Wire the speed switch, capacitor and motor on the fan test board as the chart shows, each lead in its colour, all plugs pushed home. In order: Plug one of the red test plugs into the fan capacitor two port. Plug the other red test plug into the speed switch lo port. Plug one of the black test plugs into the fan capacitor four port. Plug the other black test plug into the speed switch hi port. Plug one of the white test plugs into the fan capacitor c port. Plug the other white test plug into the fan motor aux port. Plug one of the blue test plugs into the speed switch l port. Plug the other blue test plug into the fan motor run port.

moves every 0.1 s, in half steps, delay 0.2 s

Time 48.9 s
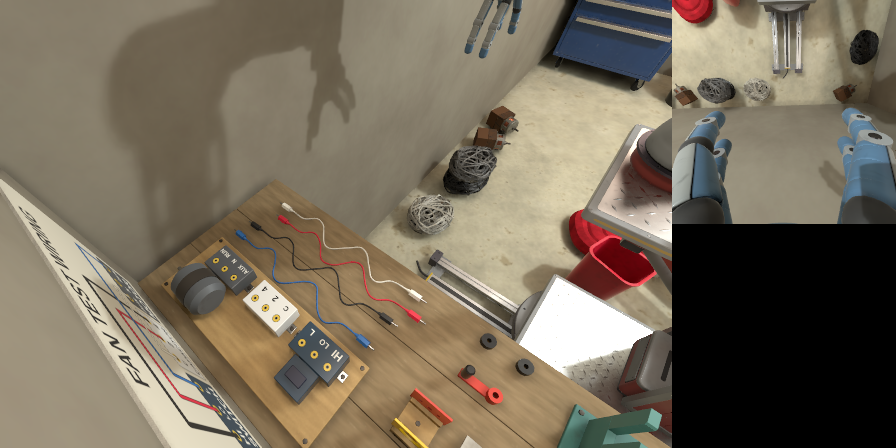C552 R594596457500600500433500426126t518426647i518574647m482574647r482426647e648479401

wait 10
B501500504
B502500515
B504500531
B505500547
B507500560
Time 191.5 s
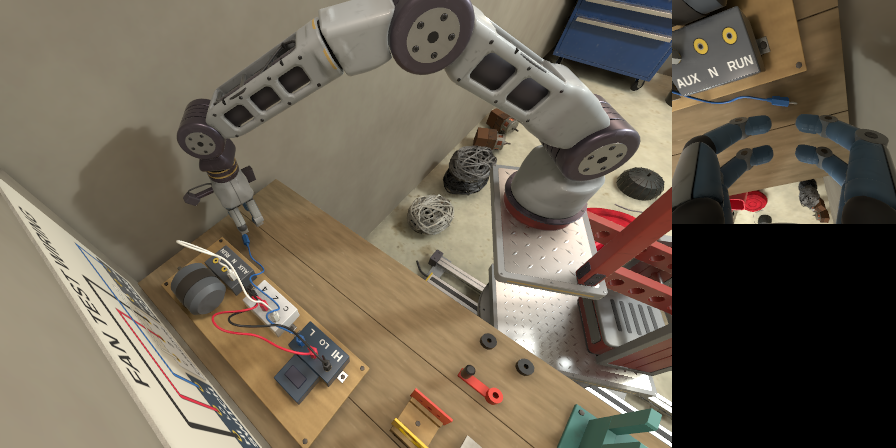C552 R444647363500600500445500583023t518480631i518520631m482520631r482480631e532549369

R491538487512500481500i500495500m500495500
R491534489512500481500t500504500i500495500m500495500r500505500
R489536489512500483500t500503500i500495500m500495500r500505500
R491534491511500485500t500503500i500495500m500495500r500505500
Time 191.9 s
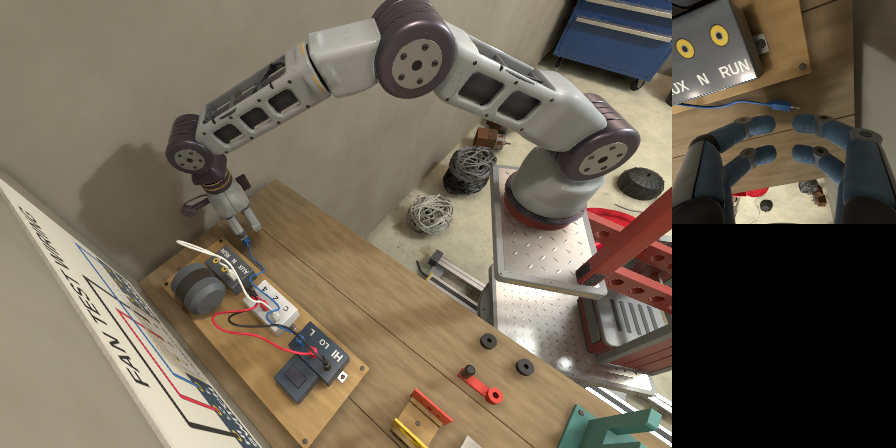C552 R444651362508600505445500583015t518485631i518516631m482516631r482484631e527556367

R493532493509500487500t500503500i500495500m500495500r500505500
R498530496t500504500i500495500m500495500r500505500
R500524498502500498500t500504500i500495500m500495500r500505500
R500518500t500504500i500495500m500495500r500505500
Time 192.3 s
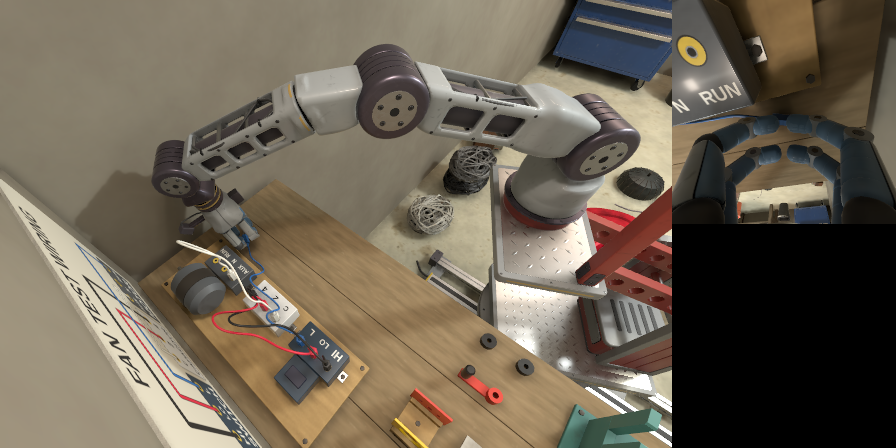C552 R442659360520597513445500583005t518489631i518510631m482510631r482490631e521571363

R504514504t500504500r500504500
R511508507t500500499i500498499m500498499r500502499
R517504512t500502498i500495497m500495497r500505497
R521504514t500503498
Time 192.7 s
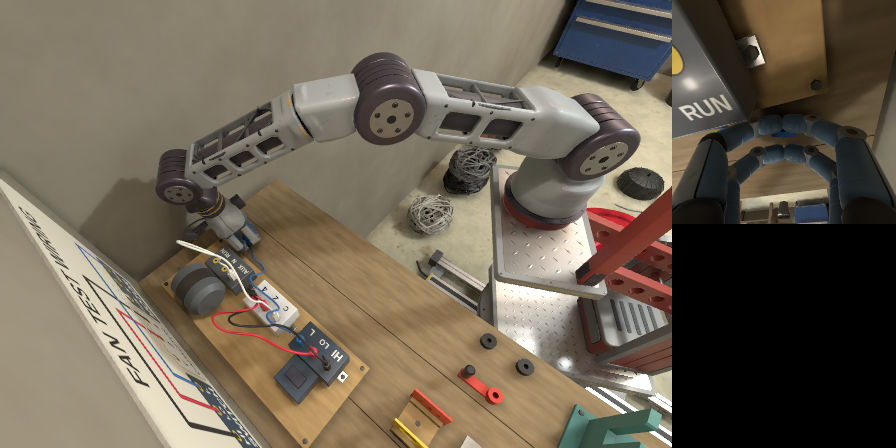C552 R443662360520597513445500583000t518493632i518506632m482506632r482493632e520574363

R526500518
R526500518
R526500518
R524500516t500502499r500504498
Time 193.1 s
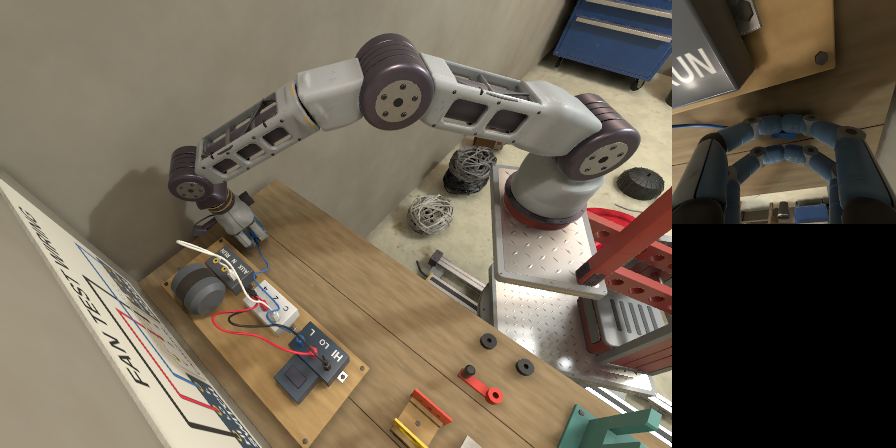C552 R446663362520597513445500583000t518493631i518505631m482506631r482494631e522568364

R515496509
R504494502i500497498m500496498
R498484498t500498499i500501499m500501499r500499499
R496474496t500491501i500510500m500509500r500491500
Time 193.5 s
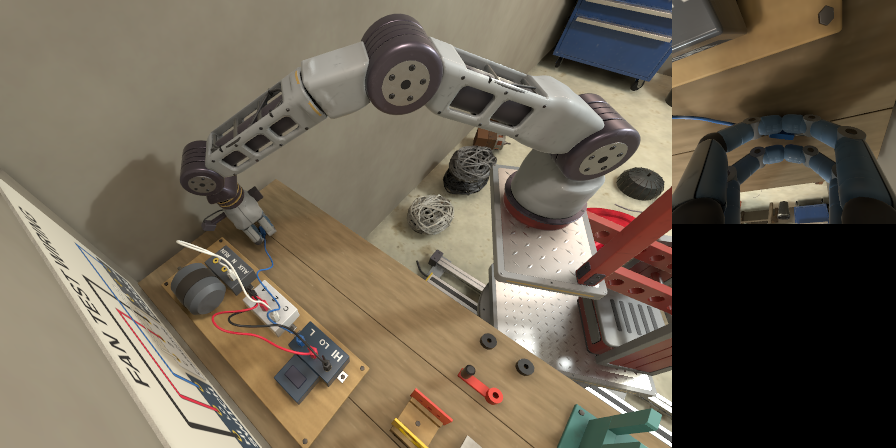C552 R451662366520597513445500584000t518493631i518505631m482506631r482494631e524562366

R498470496495504507500t500488500i500514500m500514499r500487499
R501476492487508513500i500513500r500488500
R507480487484510520500i500508500
R508486477484510520500m500503500
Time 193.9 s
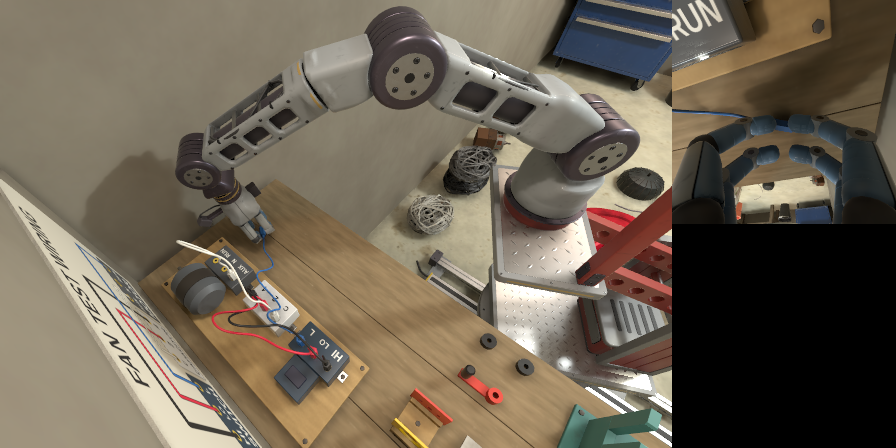C552 R450658365517598511446500584016t518483631i518515631m482515630r482485630e525560366

R508486475484510518500i500501500r500499500
R506490477485502515500
R505492485489464511500r500501500
R503496494495422507500
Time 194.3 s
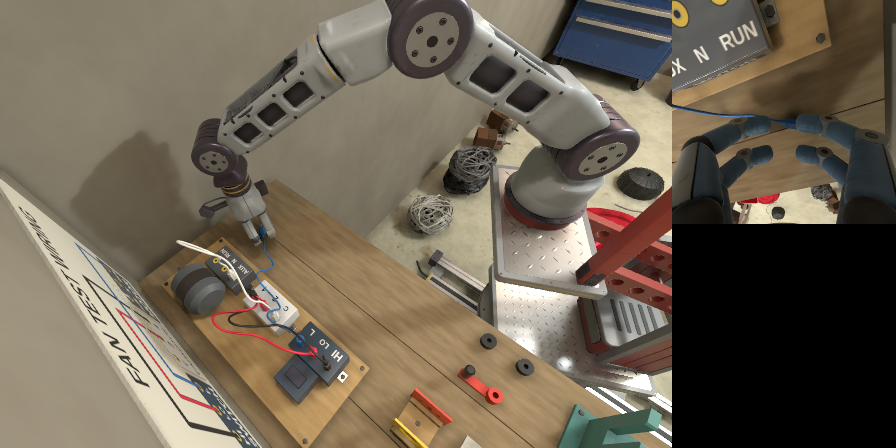C552 R451655361506600500451503587024t518480631i518520631m482520630r482480631e531549368

R500500500496396504500
R500500500496392504500
R500500500496392504500
R500502500498392504500
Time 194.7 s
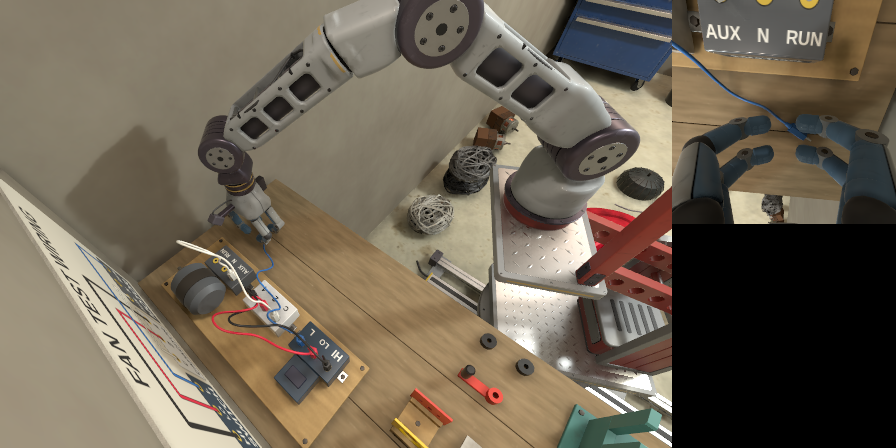C552 R452654359502600496419504558024t518480631i518520630m482520630r482481631e533546368

R500502500498392504500
R500500500498400504500
R500500500498434502500
hold
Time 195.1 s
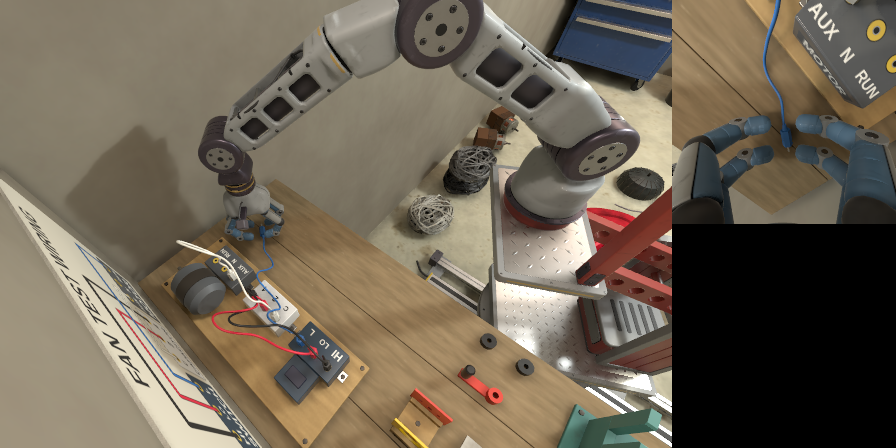C552 R452654359502600496402501478024t518480631i518520630m482520630r482481631e533546368

hold
R500500500500500500500
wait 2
R498514502494512499500
R498528502487524495500
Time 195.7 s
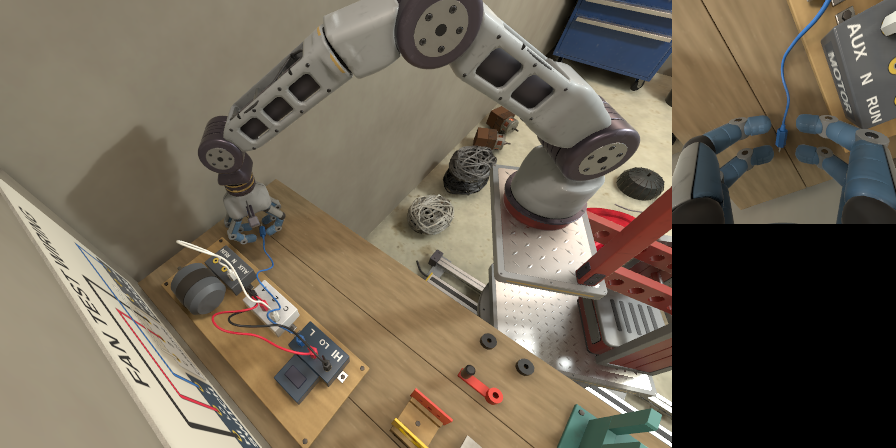C552 R452654359502600496409500459024t518480631i518520630m482520630r482481631e533546368

R498540502485526495500
R500540498490518497500
R500538500
R500532500
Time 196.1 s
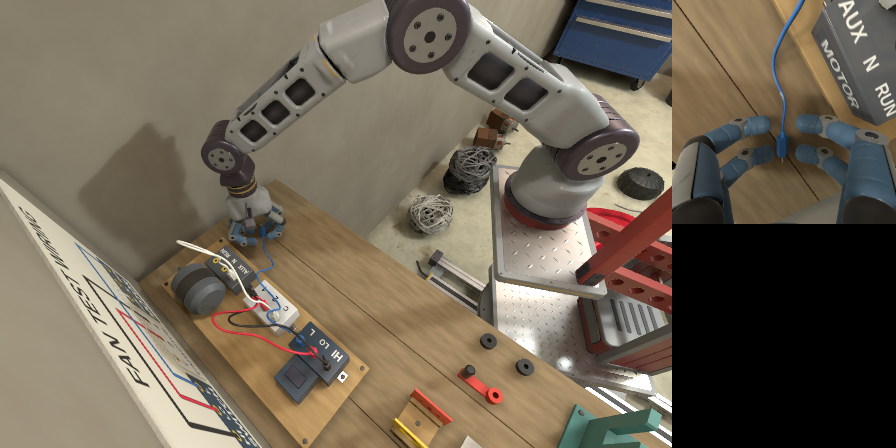C552 R451660359503599488404500472024t518480631i518520630m482520630r482481631e531549370

R500518500
Rm500500501
hold
Rm500500502r500499502
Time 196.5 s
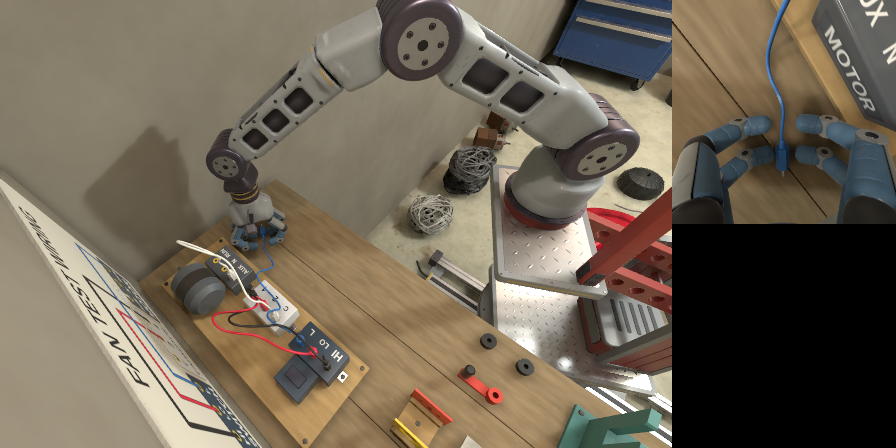C552 R451664359503599488403500474024t518480631i518520630m482519629r482481629e529552371

hold
Rt500504500i500497500m500498502r500502502
Rt500505500i500495500m500496501r500504501
hold
Rt500503500i500495500m500496501r500504501
Rt500503500i500495500m500496501r500504501
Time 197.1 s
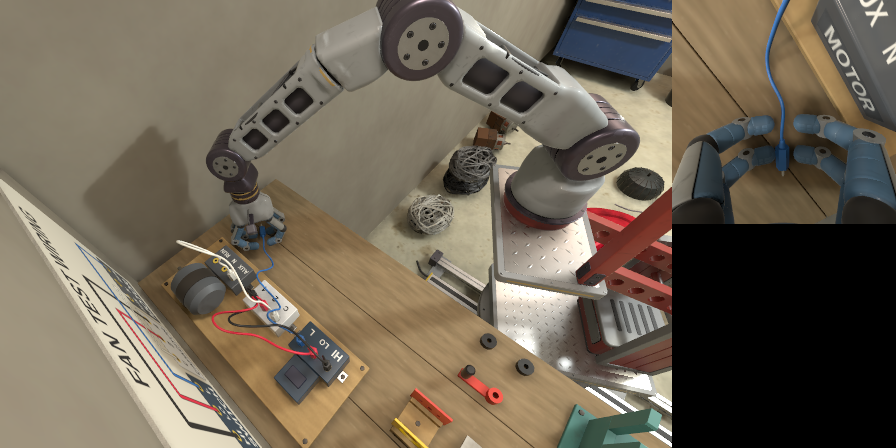C552 R451664359503599488404500474018t518483631i518518631m482518630r482482630e529552371

Ri500495500
Rt500503500i500495500m500500502r500503502
Rt500504500i500495500m500502501r500498501
Rt500504500i500495500r500498501
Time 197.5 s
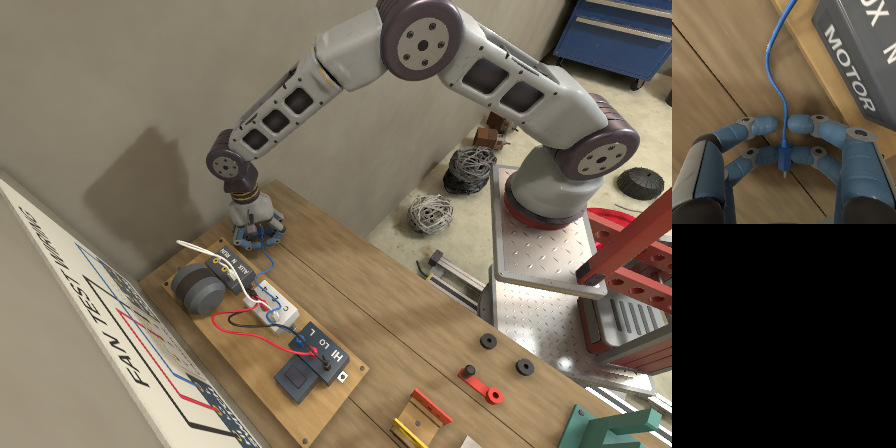C552 R451664359503599488404500474008t518487631i518511631m482514629r482487629e529552371

Rt500504500i500495500
Rt500504500i500495500
Rt500504500i500494500
Rt500505499i500494499
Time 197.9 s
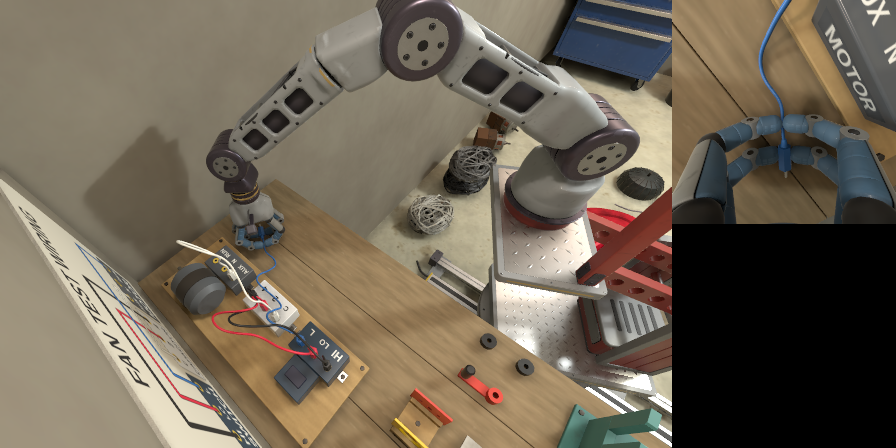C552 R451665359503599488404500474000t518491631i518507631m482514629r482487629e529552371

Rt500502497i500496497m500500501r500500501
Rt500506495i500491494m500495499r500505499
Rt500509494i500487491m500491497r500509497
R502502500t501510494i500486491m500489496r500511496
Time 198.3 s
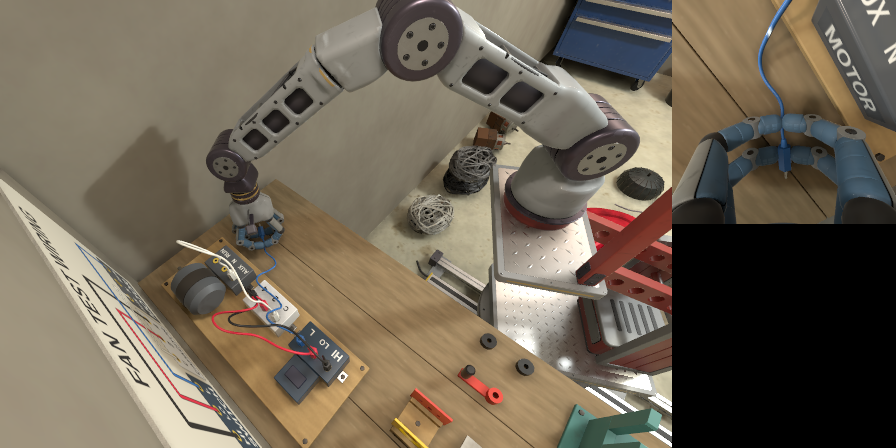C552 R451665359503599488404500474000t518492632i518506632m482514629r482487629e529552371

R502494500
R502484500
R500476500m500490495
R500474500r500510495
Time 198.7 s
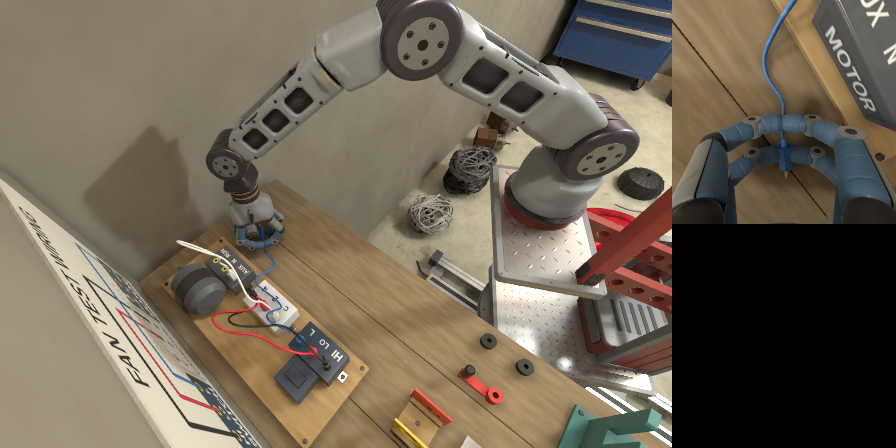C552 R452664359503599488404500474000t519493632i518505631m482512629r482488629e529552371

R500478500t500508494i500488492m500492496r500508496
R500484500t500506496i500491495m500495498r500505498
R500490500t500505497i500492496m500497499r500503499
hold
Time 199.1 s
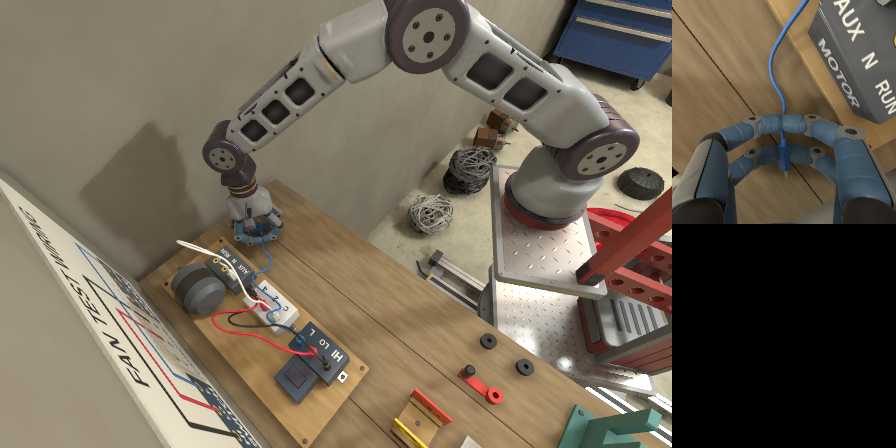C552 R452660359503599487404500474000t519493632i518505631m482512629r482488629e531549371

Rm500496498
Rr500504498
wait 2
R496482500488508505500
R494466499479514510500
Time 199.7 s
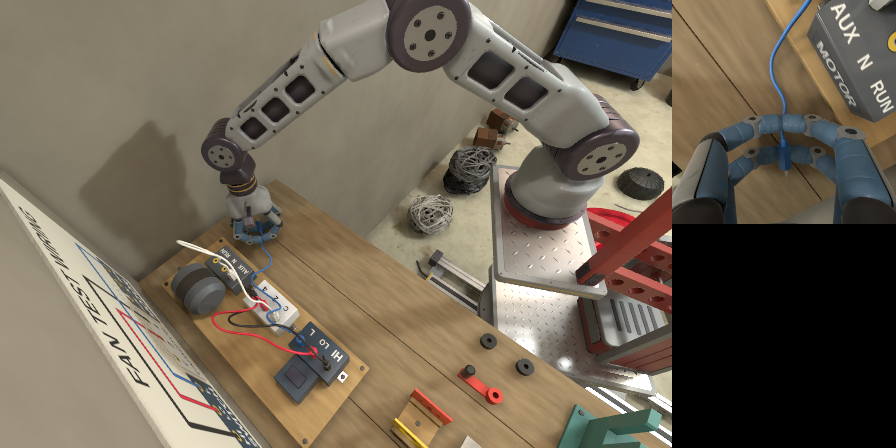C552 R452658359503599487404500474000t519493632i518505632m482513630r482488630e531549371

R494456499471518513500i500491495r500505498
R491464493469518513500i500492495r500504498
R489468495467520513500r500505498
R489474491465520513500r500504498
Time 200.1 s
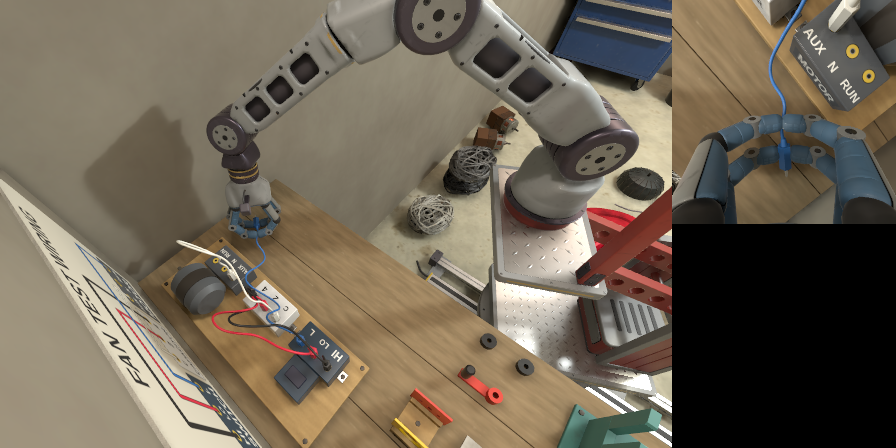C552 R450652358495596473402491484000t519493632i518505632m482513630r482488630e534545374

R487476493465520511500r500505498
R487480491463518510500
R487482493463518510500r500504498
R487482491463518510500
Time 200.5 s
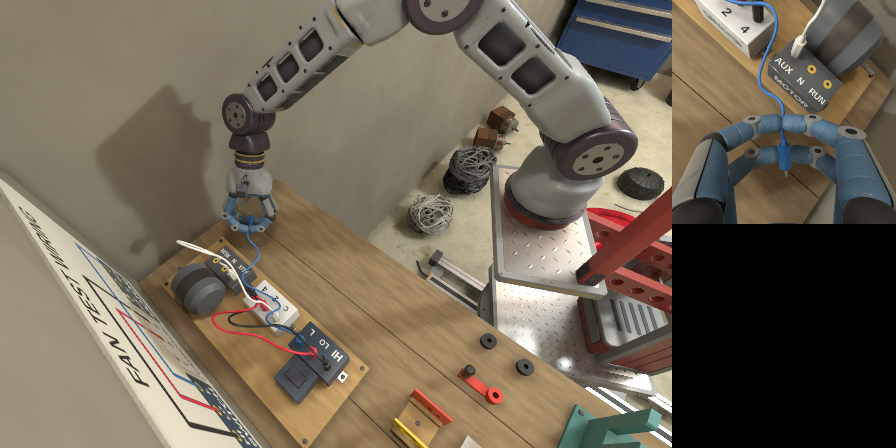C552 R448647356484588456402481499000t519492632i518506632m482513630r482488630e537540380

R487484491463518510500t500506496i500490494m500494497r500506497
R487488489463516508500t500505496i500492495m500496498r500504498
R485488491463514508500t500506496i500491495m500495498
R485490489463514508500t500505496i500492495m500496498
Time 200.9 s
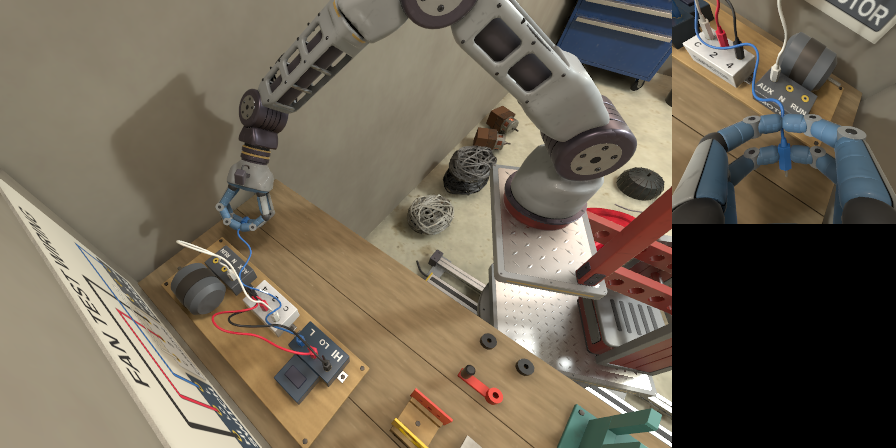C552 R445643353470571436404477518000t519492632i518506632m482513630r482488630e538540384

R485490489460514506500
R487490491460514506500t500506496i500490494m500495497r500505498
R487490491460512506500i500491495
R487490489460510506500i500490494m500494497r500506497
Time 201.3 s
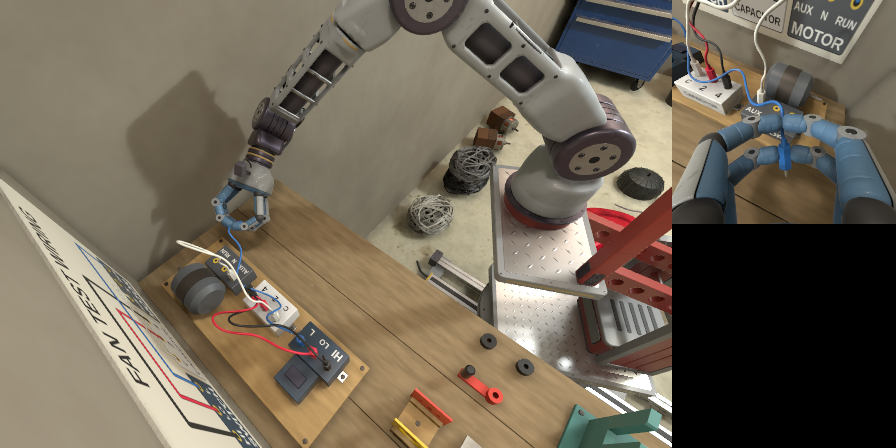C552 R441640351461551423408480533000t519492632i518506632m482513630r482488630e536544388

R485490487458508504500i500491495m500495498r500505498
R483492488458508504500i500490494m500494497r500506497
R482494484458508504500t500507495i500489493m500493496r500507496
R480496478460506504500t500508495i500488492m500492496r500508496
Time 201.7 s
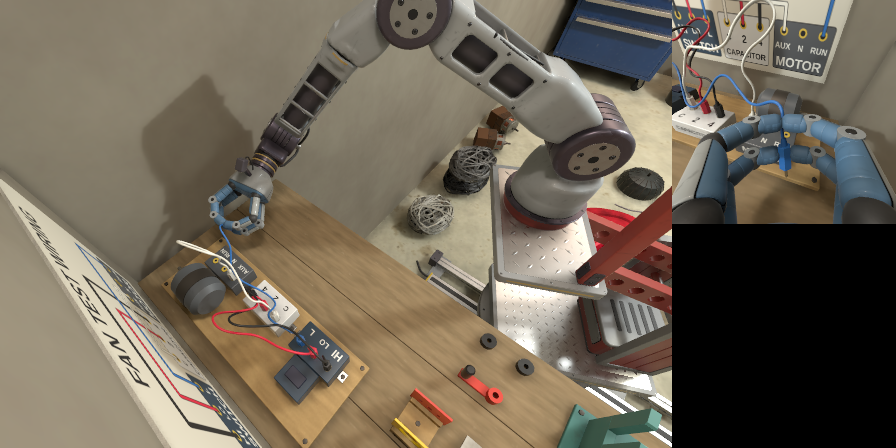C552 R439638349455530416411487543000t519492632i518506632m482513630r482488630e531550390

R475498466460504504500t500509494i500487491m500491495r500509495
R470502459464504503500t499510494i500486491m500490495r500510495
R472508455470504503500
R476508458480502502500t500508495i500487492m500492496r500508496
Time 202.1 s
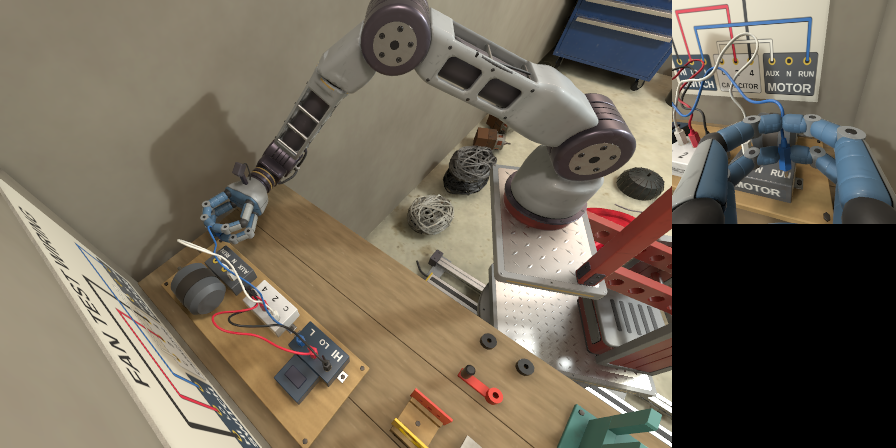C552 R434636343451502413413499549000t519493632i518505632m482513630r482488629e526560390

R483510471488500501500i500488493r500507497
Rt500505496i500492495m500496498r500503499
R500504500
hold
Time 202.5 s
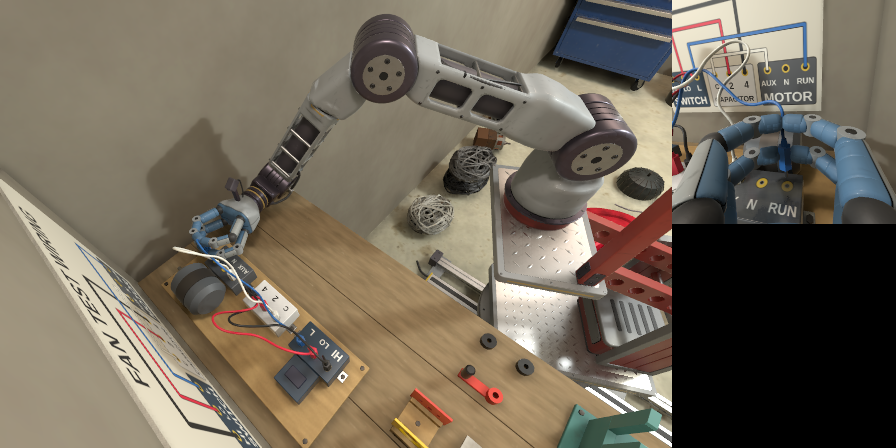C552 R429637336450491414414504550000t519493632i518506632m482513630r482488629e521569384

R500502500
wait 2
R500504498
R500510498
R500514498
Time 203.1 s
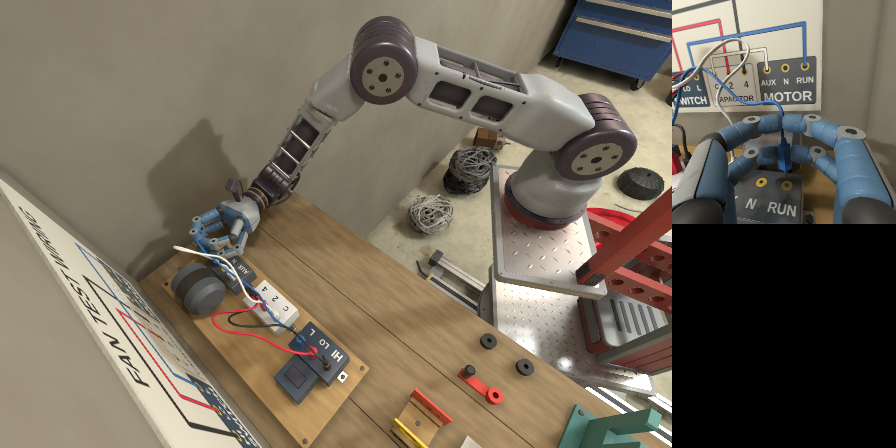C552 R429637336450490414414504550000t519492632i518506632m482513630r482488630e521570384

R500512500
R500512500
R500512500
R500512502
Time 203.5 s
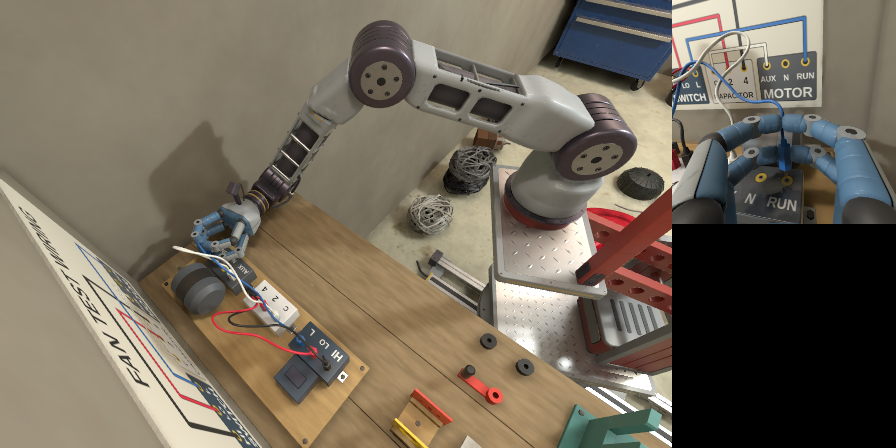C552 R429640336450491414414504550000t519492632i518506632m482513630r482488630e520572384

R500512502
R500512502t500506496i500491495m500495498r500505498
Rt500507496i500490494m500494497r500506497
Rt500508495i500489493m500493496r500507496
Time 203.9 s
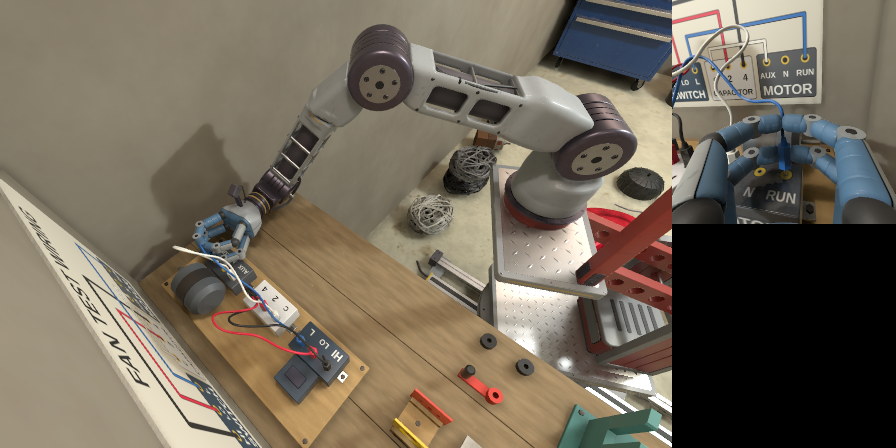C552 R429641336450490414414504550000t519492632i518506632m482513630r482488630e519573384

Ri500488492m500492496r500508496
Rt500509494i500486491m500491495r500509495
Rt500510493i500485490m500490494r500510494
Rm500490495r500510495
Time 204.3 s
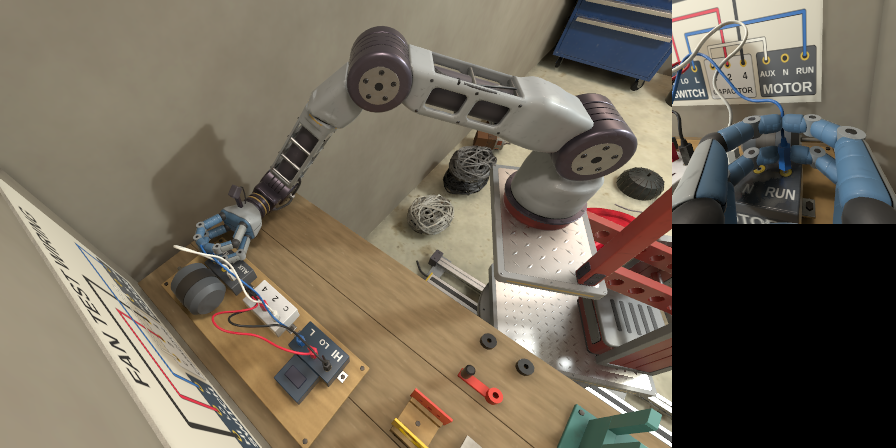C552 R429642336450490414414504550000t519492632i518506632m482512630r482488629e519574385

R502506500t500514490i500480485m500484490r500516490
R502510502t500518486i500474478m500478485r500522485
R502516502r500522485
R502520502m500478485r500522485
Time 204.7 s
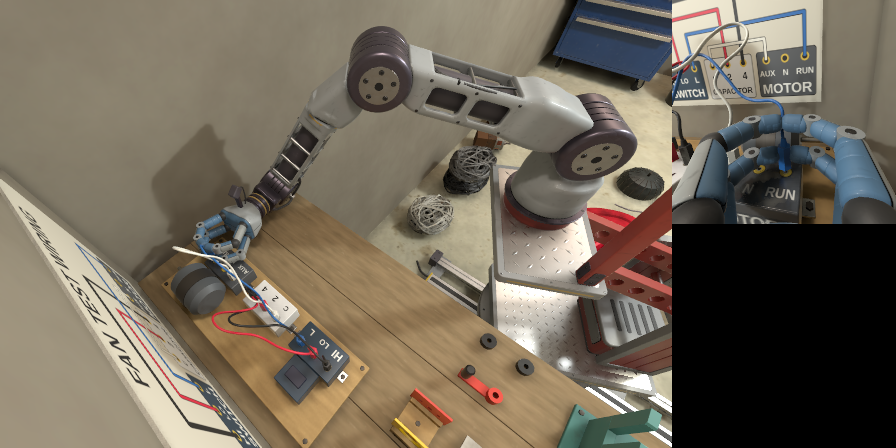C552 R429642336450490414414504550000t519493632i518505632m482512629r482488629e519574385

R502524500t500518486i500474478
R502526500
R502522500
Rm500478485
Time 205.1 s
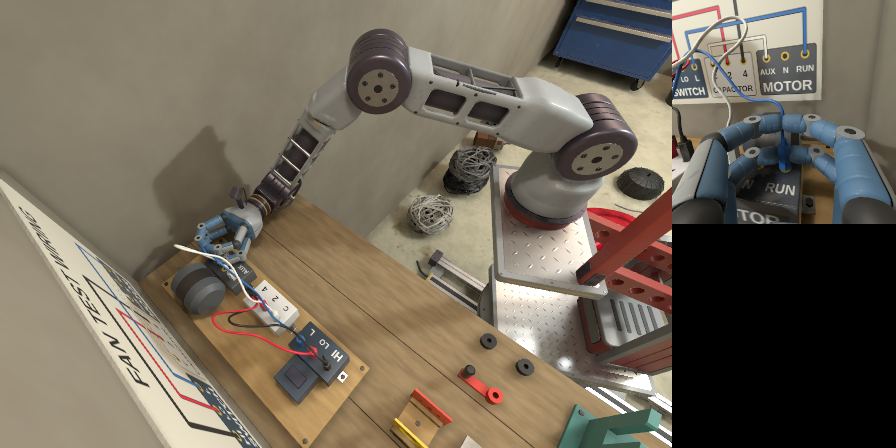C552 R429644336450490414414504550000t519493632i518505632m482511629r482489629e519575385

Ri500473478
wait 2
R502510500t500516487i500477480m500480487r500520487
R502504500t500505493i500490490m500490494r500510494
R502504502t500492498i500508497m500503500r500497500
Rt500488500i500514499m500508501r500492502
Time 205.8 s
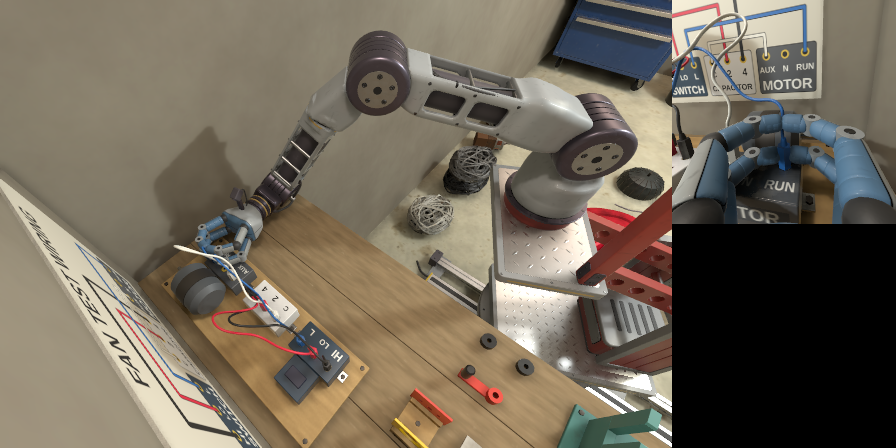C552 R429644336450490414414504550000t519493632i518505632m482511629r482489629e519576385

R500504500t500487501i500516500m500508501r500491502
Rt500493501i500510502m500507502r500492502
Rt500498500m500503501r500497501
Rm500500501
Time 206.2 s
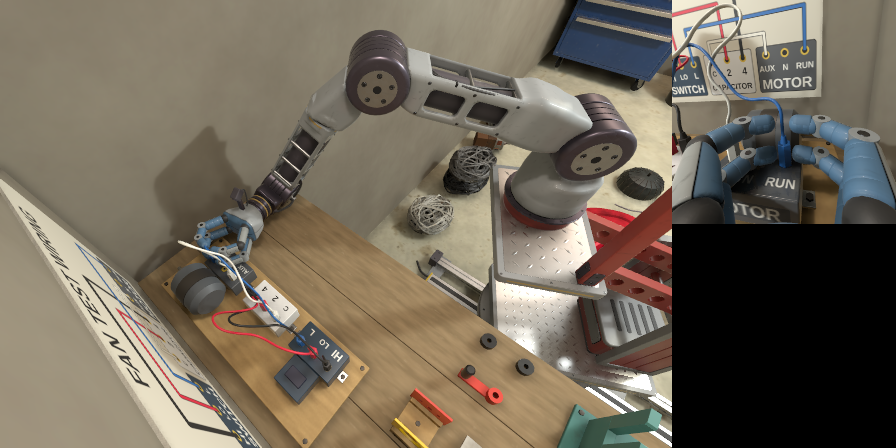C552 R430645336450491414414504550018t519482631i518516630m482518630r482483630e519575385

Rt500501500m500499500r500501500
hold
R509496511
R519488526
R532474543
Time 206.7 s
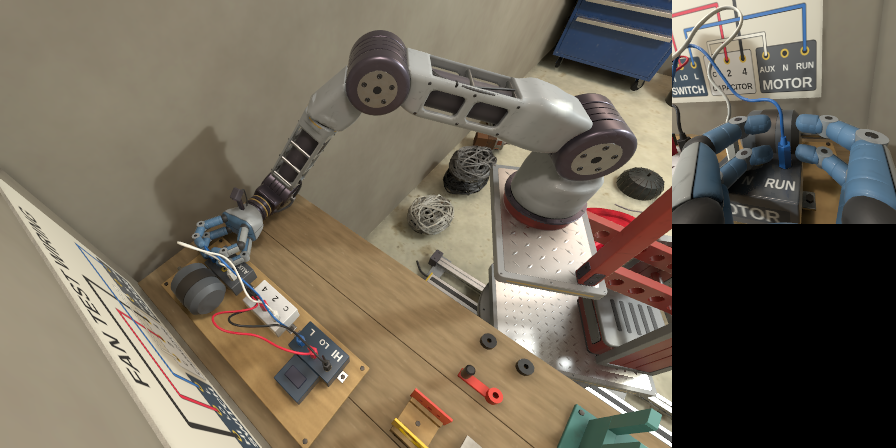C552 R430644336450490414414504550024t519480631i518520631m482520631r482480631e519576385

R543462552t500499500m500501500r500499500
R552448555t500496500i500504500m500504500r500496500
R557438555500500500500t500492500i500507500m500508500r500492500
R557436549t500490500i500510500m500510500r500490500
